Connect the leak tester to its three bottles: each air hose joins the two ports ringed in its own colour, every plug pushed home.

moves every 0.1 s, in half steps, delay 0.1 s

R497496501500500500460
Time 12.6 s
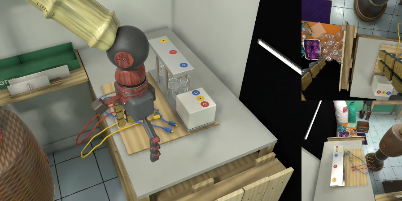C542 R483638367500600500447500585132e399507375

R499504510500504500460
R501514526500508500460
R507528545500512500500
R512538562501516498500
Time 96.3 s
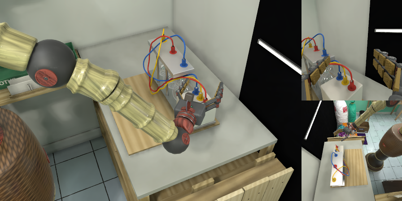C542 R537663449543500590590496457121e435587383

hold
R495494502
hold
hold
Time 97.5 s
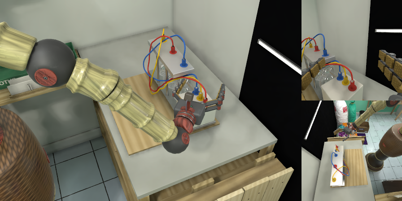C542 R537663449543500590590496457132e435587383

done
